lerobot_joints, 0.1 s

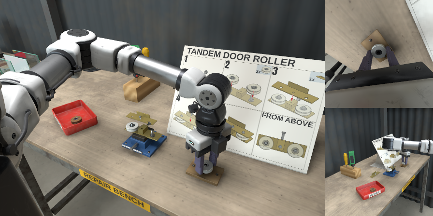R joints -5 95 98 119 90 81 25, 490 -345 882, 0 0 -100, 66 -75 0, 39. Torso joints 659. Base. Camera 43 -295 1338, 84 12 -53, 11 -99 -4
{"j1.pos": -4.5, "j2.pos": 94.6, "j3.pos": 98.2, "j4.pos": 118.6, "j5.pos": 89.6, "j6.pos": 80.8, "j7.pos": 25.2, "grip.pos": 35, "t1.pos": 659.1, "forward.pos": 0.0, "left.pos": 0.0, "turn_left.pos": 0.0}

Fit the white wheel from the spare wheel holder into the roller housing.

{"j1.pos": -4.8, "j2.pos": 95.6, "j3.pos": 96.7, "j4.pos": 118.8, "j5.pos": 88.1, "j6.pos": 81.6, "j7.pos": 25.3, "grip.pos": 27, "t1.pos": 659.3, "forward.pos": -0.2, "left.pos": 0.0, "turn_left.pos": 0.0}
